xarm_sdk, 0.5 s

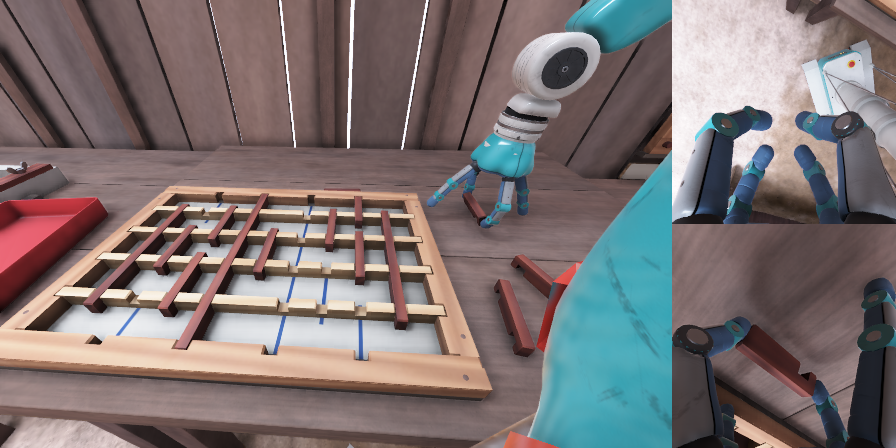R 235 -493 33, 6 6 -100, -70 72 0, 72, tips 0 -44 123, 82 0 119, 0 41 123, -81 0 120. L 388 303 227, -1 0 -100, 41 -91 0, 31, tips 0 22 123, 22 0 123, 0 -22 123, -22 0 123. Base. Head -43 38. Camera 139 -59 278, 58 -54 -61, -68 -73 0
right.set_servo_cartesian([235.4, -493.4, 32.5, -179.8, 4.8, -135.7])
right.set_gripper_position(487)
right.move_thumb(0.0, -44.2, 122.9)
right.move_index(82.2, 0.0, 119.1)
right.move_middle(0.0, 41.4, 123.2)
right.move_ring(-80.9, 0.0, 119.7)
left.set_servo_cartesian([388.5, 302.9, 226.5, -179.8, 0.6, 24.1])
left.set_gripper_position(209)
left.move_thumb(0.0, 22.3, 123.2)
left.move_index(22.5, 0.0, 123.0)
left.move_middle(0.0, -22.1, 123.0)
left.move_ring(-22.2, 0.0, 122.9)
base.move(0.0, 0.0, 0.0)
head.move(-43.1, 37.7)

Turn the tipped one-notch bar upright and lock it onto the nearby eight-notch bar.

right.set_servo_cartesian([221.1, -507.6, 19.2, -179.8, 4.8, -135.7])
right.set_gripper_position(386)
right.move_thumb(0.0, -37.9, 122.5)
right.move_index(82.1, 0.0, 119.1)
right.move_middle(0.0, 31.6, 122.1)
right.move_ring(-81.7, 0.0, 119.4)
left.set_servo_cartesian([388.6, 302.9, 226.5, -179.8, 0.6, 24.1])
left.set_gripper_position(211)
left.move_thumb(0.0, 23.2, 122.6)
left.move_index(22.8, 0.0, 122.7)
left.move_middle(0.0, -22.3, 122.7)
left.move_ring(-22.2, 0.0, 122.6)
